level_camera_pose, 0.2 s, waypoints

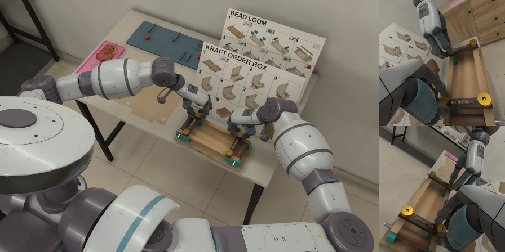R 144 1168 685, 0 100 0, -83 0 55, 14, tips 18 40 152, 34 73 154, 9 76 154. L -22 1168 788, 0 100 0, -100 0 9, 12, tips 23 -42 153, 34 -78 155, 8 -70 152. Base. Camera 2068, -4 85 53, 100 5 0
R536792421500600500417500555014t500500500i500500500m500500500 L495792447500600500400500509012t500500500i500500500m500500500 B500500500

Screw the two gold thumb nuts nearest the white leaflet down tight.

R536792421500600501430499572000t506517495i498492497m499491497 L495792447500600500405500530000t502475491i497516495m501504498
